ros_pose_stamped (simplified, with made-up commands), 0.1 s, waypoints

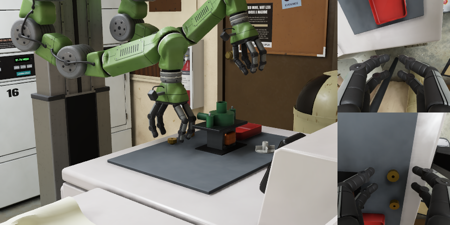R 445 -67 38, 0 -1 -100, -100 -9 0, 72, tips 18 -44 147, 18 44 147, -18 45 146, -18 -42 147. L 488 282 189, 30 6 -95, -92 27 -27, 16, tips 18 16 147, 18 -16 147, -18 -16 147, -18 16 147. Base. Camera 1282 -985 378, -66 72 -22, 74 68 -2
right_pose: {position: {x: 0.4445, y: -0.0670, z: 0.0377}, orientation: {x: 0.737, y: -0.676, z: 0.001, w: 0.002}}
right_gripper: {position: 0.0725}
right_thumb: {thumb_x: 0.0183, thumb_y: -0.0444, thumb_z: 0.1466}
right_index: {index_x: 0.0184, index_y: 0.0441, index_z: 0.1466}
right_middle: {middle_x: -0.0184, middle_y: 0.0446, middle_z: 0.1464}
right_ring: {ring_x: -0.0184, ring_y: -0.0421, ring_z: 0.1465}
left_pose: {position: {x: 0.4875, y: 0.2822, z: 0.1891}, orientation: {x: -0.602, y: 0.783, z: -0.068, w: 0.138}}
left_gripper: {position: 0.0161}
left_thumb: {thumb_x: 0.0184, thumb_y: 0.0162, thumb_z: 0.1466}
left_index: {index_x: 0.0184, index_y: -0.0158, index_z: 0.1466}
left_middle: {middle_x: -0.0184, middle_y: -0.0158, middle_z: 0.1466}
left_ring: {ring_x: -0.0184, ring_y: 0.0158, ring_z: 0.1466}
base: {forward: 0.0000, left: 0.0000, turn_left: 0.000}

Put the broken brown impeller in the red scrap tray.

right_pose: {position: {x: 0.4519, y: -0.0602, z: 0.0977}, orientation: {x: 0.698, y: -0.716, z: 0.005, w: -0.013}}
right_gripper: {position: 0.0733}
right_index: {index_x: 0.0184, index_y: 0.0447, index_z: 0.1465}
right_middle: {middle_x: -0.0184, middle_y: 0.0446, middle_z: 0.1468}
right_ring: {ring_x: -0.0184, ring_y: -0.0441, ring_z: 0.1465}
left_pose: {position: {x: 0.4876, y: 0.2825, z: 0.1890}, orientation: {x: -0.602, y: 0.784, z: -0.070, w: 0.133}}
left_gripper: {position: 0.0168}
left_thumb: {thumb_x: 0.0184, thumb_y: 0.0166, thumb_z: 0.1467}
left_index: {index_x: 0.0184, index_y: -0.0157, index_z: 0.1468}
left_middle: {middle_x: -0.0184, middle_y: -0.0157, middle_z: 0.1468}
left_ring: {ring_x: -0.0184, ring_y: 0.0157, ring_z: 0.1468}
base: {forward: -0.0005, left: 0.0003, turn_left: 0.000}
